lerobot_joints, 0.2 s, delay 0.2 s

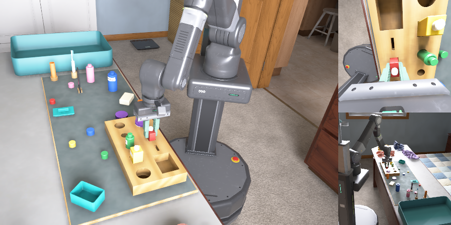R joints 24 52 99 -1 29 -52, 436 -244 776, 0 -1 -100, 48 -88 1, 21. Torso joints 456. Base. Camera 1246 -162 1400, -83 -3 -55, -8 99 8
{"j1.pos": 24.3, "j2.pos": 52.4, "j3.pos": 98.7, "j4.pos": -1.0, "j5.pos": 28.8, "j6.pos": -52.2, "grip.pos": 19, "t1.pos": 456.5, "forward.pos": 0.0, "left.pos": 0.0, "turn_left.pos": 0.0}

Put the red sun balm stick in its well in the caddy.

{"j1.pos": 24.2, "j2.pos": 52.4, "j3.pos": 98.7, "j4.pos": -1.2, "j5.pos": 28.9, "j6.pos": -52.1, "grip.pos": 31, "t1.pos": 456.5, "forward.pos": -0.1, "left.pos": 0.0, "turn_left.pos": 0.0}
